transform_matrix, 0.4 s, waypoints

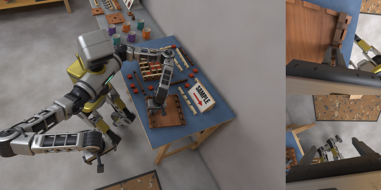R 314 -345 192, 0 0 -100, -50 -86 0, 110. L 385 49 43, -13 -9 -99, -79 -59 16, 13. Base. Camera 548 -437 983, -25 50 -83, 87 49 3
right matrix: 0.864 -0.503 -0.003 0.314 -0.503 -0.864 0.003 -0.345 -0.004 -0.001 -1.000 0.192; gripper: 0.110
left matrix: 0.593 -0.794 -0.134 0.385 -0.805 -0.585 -0.094 0.049 -0.004 0.163 -0.987 0.043; gripper: 0.013
base: 0.000 0.000 0.000

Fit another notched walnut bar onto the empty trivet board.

right matrix: 0.864 -0.503 -0.003 0.314 -0.503 -0.864 0.003 -0.345 -0.004 0.000 -1.000 0.192
left matrix: 0.591 -0.804 -0.065 0.385 -0.807 -0.589 -0.046 0.049 -0.001 0.080 -0.997 0.040; gripper: 0.000
